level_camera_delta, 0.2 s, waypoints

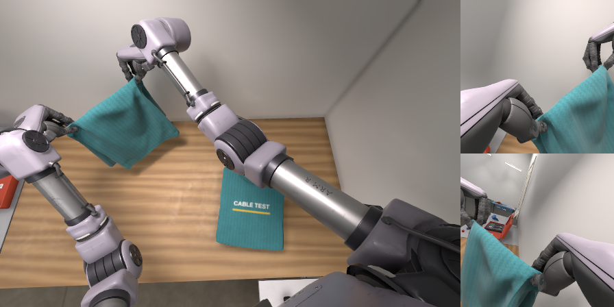R -302 499 440, -33 93 -15, -87 -25 42, 3, tips 12 36 124, 21 52 126, 5 56 126, -11 47 122, -28 48 109. L -453 500 281, 13 93 34, 48 24 -84, 3, tips 16 -33 125, 21 -50 126, 5 -50 126, -11 -47 122, -28 -48 110. Base. Camera 1736, 0 93 36, 100 0 0

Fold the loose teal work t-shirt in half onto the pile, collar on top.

R500500500500500500497t509538480i498474487m500488494r500500500l500500500 L500499500500500500497t504459480i498524488m500513493r501505497l500499500 B469514432
